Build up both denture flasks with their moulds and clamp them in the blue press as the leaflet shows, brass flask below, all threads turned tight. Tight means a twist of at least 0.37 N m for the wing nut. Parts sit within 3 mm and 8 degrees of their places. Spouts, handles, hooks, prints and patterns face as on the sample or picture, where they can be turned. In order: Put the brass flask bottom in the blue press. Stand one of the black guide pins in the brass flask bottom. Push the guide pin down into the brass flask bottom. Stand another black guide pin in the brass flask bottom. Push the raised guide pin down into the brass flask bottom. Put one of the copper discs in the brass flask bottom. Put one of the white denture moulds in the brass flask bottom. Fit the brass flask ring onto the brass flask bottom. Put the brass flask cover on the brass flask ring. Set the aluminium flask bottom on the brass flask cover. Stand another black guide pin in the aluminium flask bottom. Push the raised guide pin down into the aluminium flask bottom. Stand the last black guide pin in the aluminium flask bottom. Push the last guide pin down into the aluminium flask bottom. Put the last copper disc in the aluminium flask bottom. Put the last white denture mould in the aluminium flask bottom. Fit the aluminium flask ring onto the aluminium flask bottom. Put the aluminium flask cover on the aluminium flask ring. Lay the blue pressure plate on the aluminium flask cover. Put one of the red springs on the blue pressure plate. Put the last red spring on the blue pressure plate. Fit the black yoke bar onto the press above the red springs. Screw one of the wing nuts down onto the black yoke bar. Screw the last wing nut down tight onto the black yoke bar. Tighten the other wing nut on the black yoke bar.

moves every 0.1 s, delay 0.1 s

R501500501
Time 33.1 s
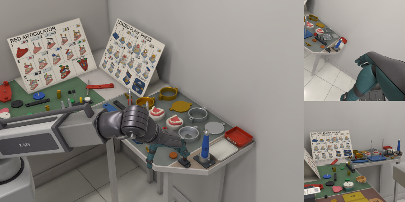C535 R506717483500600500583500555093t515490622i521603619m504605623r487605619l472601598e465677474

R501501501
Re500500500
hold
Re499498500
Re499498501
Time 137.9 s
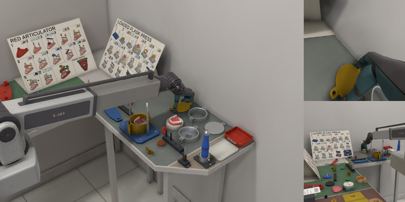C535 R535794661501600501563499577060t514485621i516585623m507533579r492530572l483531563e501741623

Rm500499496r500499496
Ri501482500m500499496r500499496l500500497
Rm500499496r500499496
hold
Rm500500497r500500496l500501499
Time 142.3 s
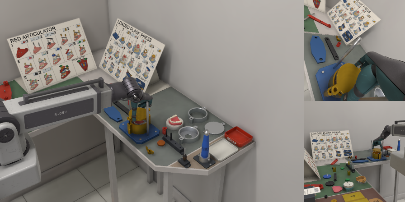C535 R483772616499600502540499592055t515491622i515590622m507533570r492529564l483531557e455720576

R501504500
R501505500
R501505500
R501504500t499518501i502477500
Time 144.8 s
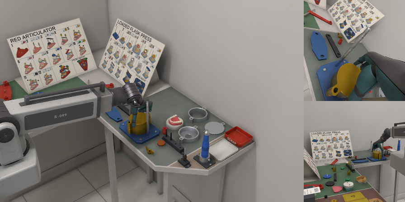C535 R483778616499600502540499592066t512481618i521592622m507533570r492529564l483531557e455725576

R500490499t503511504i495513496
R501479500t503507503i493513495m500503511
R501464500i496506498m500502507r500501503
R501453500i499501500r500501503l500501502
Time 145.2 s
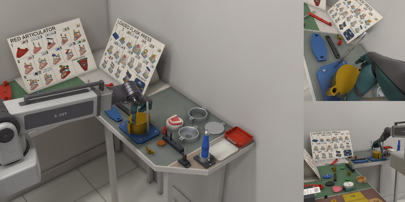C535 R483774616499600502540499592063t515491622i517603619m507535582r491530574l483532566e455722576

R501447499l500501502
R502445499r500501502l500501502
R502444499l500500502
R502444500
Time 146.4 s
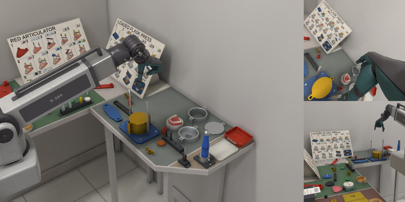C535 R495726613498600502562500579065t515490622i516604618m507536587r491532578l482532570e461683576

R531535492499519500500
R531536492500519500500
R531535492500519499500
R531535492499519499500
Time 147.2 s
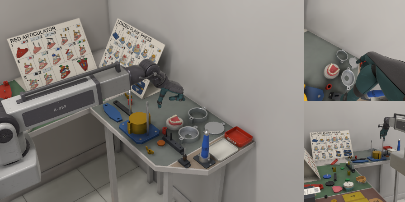C535 R520754606499600501594500535065t515490622i516604618m507536587r491532578l482532570e474705581

R531536492500519499500
R530538492499519499500
R525542494499515500500
R518545496499511500500
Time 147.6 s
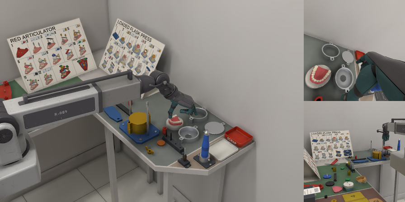C535 R533769603499600501600501509065t515490622i516604618m507536587r491532578l482532570e484718585

R510538498500506499500
R503526499500503499500
R500513499
R500505500
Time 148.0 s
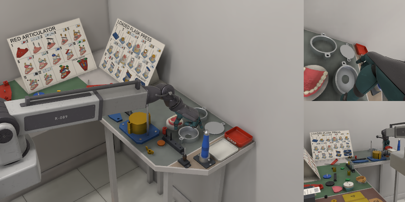C535 R538784602500600501600500498065t515490622i516604618m507536587r491532578l482532570e488731587

hold
hold
R501506499
R501512499
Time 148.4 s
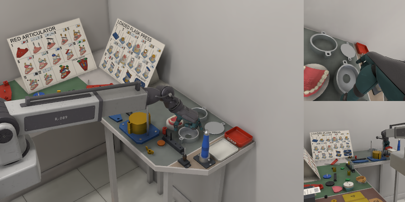C535 R537786602500600501600500497065t515490622i516604618m507536587r491532578l482532570e488732587

R501515499
R501513500
R501508500
hold
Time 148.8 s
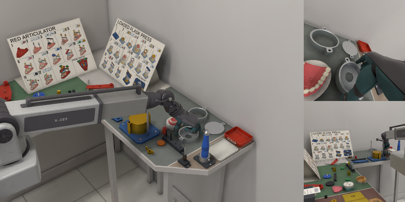C535 R538791601500600501600500497065t515490622i516604618m507536587r491532578l482532570e488736587

R500500500
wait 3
Rt500505500i500497501
Rt500507500i500494502
Ri500491502
Rt500506500i500497501
Rt500507501i500496501r500500499
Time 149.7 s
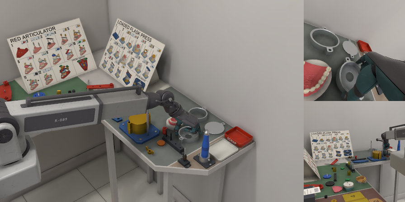C535 R538791601500600501600500497057t515495622i516599620m507536587r491532578l482532570e488737587

Rt500518501i500486503m500499497r500499496l501500498
Rt501527500i501473503m500498496l501499496
Rt501529499i501472503m500498496r500499496l502499496
Rt501531499i501471503m500498496r500499496l502499496
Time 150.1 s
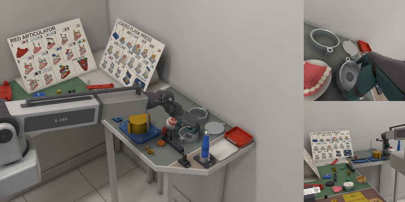C535 R538791602500600501600500497054t515498622i516599620m507535584r492531576l482532568e488737587

Rm500498496r500499496l501500496
R501494499m500499496r500499496l501499496
R501484499499500500500t501531498m500499496r500499496l501499496
R501469500t501532498m500499496r500499496l501500496
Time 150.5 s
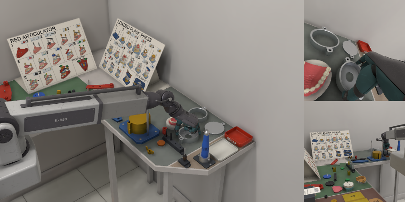C535 R538790601500600501600500497053t515497622i516598620m507533580r492530572l484531562e488736587

R500455500m500499496r500499496
R500445500m500499496r500499496
R500441500m500500497r500500496l500500498
R495442501500501500500
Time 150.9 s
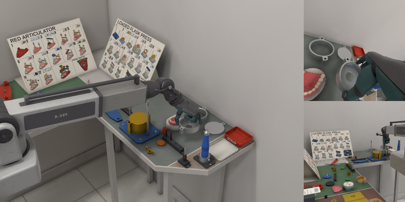C535 R538773601500600500600500497052t515498622i516598620m507531575r492529568l484531558e488721587

R488444502m500501498r500500497
R477448505500502500500
R466456508500504500500m500501498r500500497
R456465511500505500500
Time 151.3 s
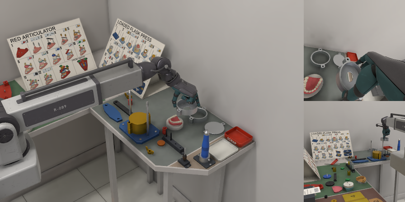C535 R532750602500600500600500496052t515498622i516598620m507532572r492529565l484531556e483702588

R450476512500505501500
R446483513500505501500
R445487513500506501500
R444488513500506501500
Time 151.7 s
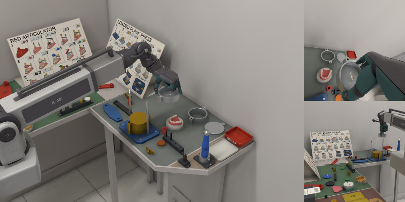C535 R512739607500600500599500488053t515498622i516598620m507533571r492528564l484531556e464692593

R444488513500506501500
R450498511500505501500
R460514509500504501500
R475533506
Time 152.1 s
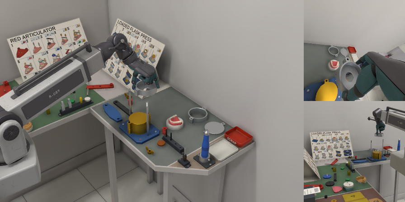C535 R489734612500600501598500480053t515498622i516598620m507533571r492528564l484531556e444689597

R490548503
R499557501
R501556500
R501547500
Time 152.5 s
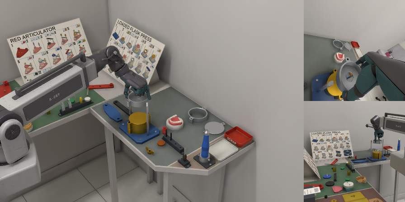C535 R482753614500600500598500478053t515498622i516598620m507533571r492528564l484531556e438704599

R501534500
R501520500
R501508499
hold
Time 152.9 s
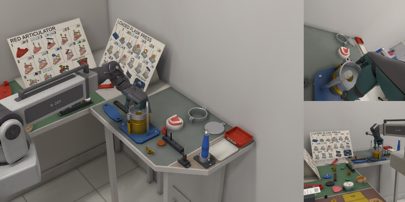C535 R482768614500600500598500478053t515498622i516598620m507533571r492528564l484531556e438717599

hold
hold
R500500500
R500502500501501499500
R500503500
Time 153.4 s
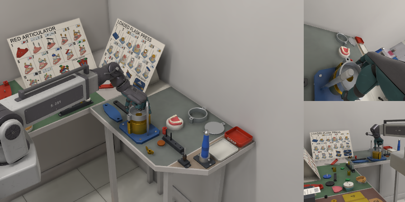C535 R482769614500600500598501478053t515498622i516598620m507533571r492528564l484531556e438717599

R501504500
R501505500
R501506500
R501506499
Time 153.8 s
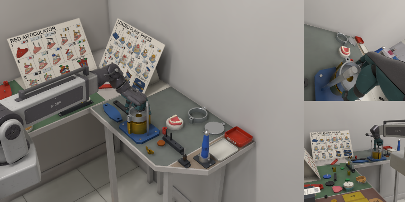C535 R482771614501600501597500477053t515498622i516598620m507533571r492528564l484531556e437719599

R501505499
R501504500
R501502500
hold
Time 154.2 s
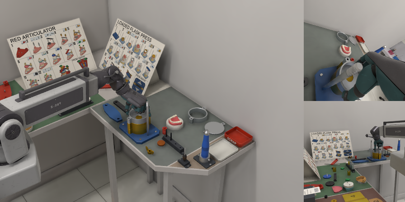C535 R482773614501600501597500478053t515498622i516598620m507533571r492528564l484531556e437721599

hold
Rt498504501i500495501m500500499
Rt497493500i500508498
Rt496491499i499508497
Rt497491499i499509497
Rt499497499i502503499
